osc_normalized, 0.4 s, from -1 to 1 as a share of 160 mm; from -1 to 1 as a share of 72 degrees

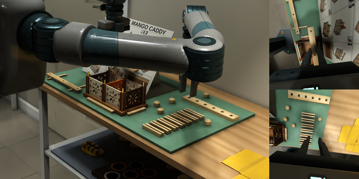R 514 -386 165, 0 0 -100, -1 -100 0, 38. L 516 20 164, -1 1 -100, 100 -1 -1, 23. Camera -596 -1293 747, 64 67 -38, 74 -67 5

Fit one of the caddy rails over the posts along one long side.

[0.000, 0.000, 0.000, 0.000, 0.000, 0.000, 0.41, 0.037, -0.152, -0.124, 0.000, 0.000, 0.000, 1.00]
